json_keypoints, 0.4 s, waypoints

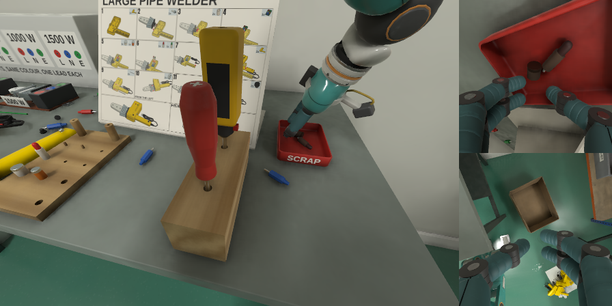R 336 -366 274, 9 -17 -98, -20 -97 15, 12, tips 0 -16 145, 12 14 146, -12 14 147. L 562 -39 33, 37 25 -90, -88 40 -25, 23, tips 0 21 145, 12 -19 147, -12 -19 146. Base. Head 14 40. Camera 191 20 244, 75 18 -64, 23 -97 0
{"right": {"points": [324.7, -345.0, 392.1, 338.8, -350.1, 271.9, 332.4, -381.4, 276.8], "thumb": [0.0, -15.5, 145.4], "index": [11.5, 13.5, 146.3], "middle": [-11.5, 14.3, 146.6]}, "left": {"points": [518.2, -68.3, 140.6, 543.2, -29.9, 27.6, 581.4, -47.2, 38.5], "thumb": [0.0, 21.2, 145.3], "index": [11.5, -19.4, 146.8], "middle": [-11.5, -19.1, 146.5]}, "base": [0.0, 0.0, 0.000], "head": [0.237, 0.697]}

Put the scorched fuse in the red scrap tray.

{"right": {"points": [327.1, -331.0, 392.8, 341.3, -336.0, 272.7, 334.9, -367.4, 277.6], "thumb": [0.0, -15.8, 145.5], "index": [11.5, 13.9, 146.4], "middle": [-11.5, 13.9, 146.5]}, "left": {"points": [514.4, -67.6, 201.1, 509.9, -26.1, 78.9, 596.9, -55.7, 102.6], "thumb": [0.0, 50.5, 145.4], "index": [11.5, -49.0, 146.9], "middle": [-11.5, -49.2, 146.5]}, "base": [0.0, 0.1, 0.000]}
